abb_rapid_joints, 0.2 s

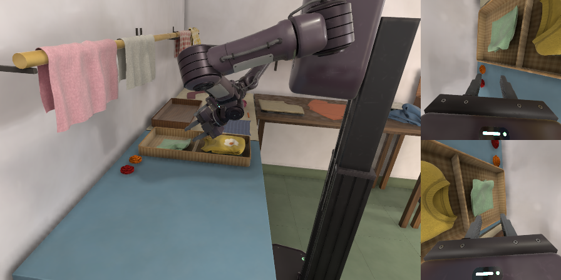R joints 74 64 -125 113 13 -28 -1, 509 -190 135, 72 31 -62, 62 11 78, 42. L joints 71 19 -113 105 -42 -75 70, 474 0 136, 78 -3 -62, -62 -11 -78, 42. Torso joints 826. Base. Camera 126 922 547, 26 -88 -40, -95 -30 6
T_ROB_R: MoveAbsJ [74.4,63.7,-125.3,112.7,12.9,-28.2,-1.0], vmax, fine, tool0;
T_ROB_R: g_MoveTo 41.9;
T_ROB_L: MoveAbsJ [70.8,18.5,-113.3,105.1,-41.8,-75.4,70.2], vmax, fine, tool0;
T_ROB_L: g_MoveTo 41.8;
Set_torso [826.4];
Set_base [0.0,0.0,0.0];

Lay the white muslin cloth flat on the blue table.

T_ROB_R: MoveAbsJ [73.9,64.0,-125.5,113.6,15.3,-28.9,-2.9], vmax, fine, tool0;
T_ROB_R: g_MoveTo 44.9;
T_ROB_L: MoveAbsJ [72.5,20.5,-115.2,108.0,-40.9,-76.4,70.7], vmax, fine, tool0;
T_ROB_L: g_MoveTo 44.8;
Set_base [0.1,0.0,0.0];
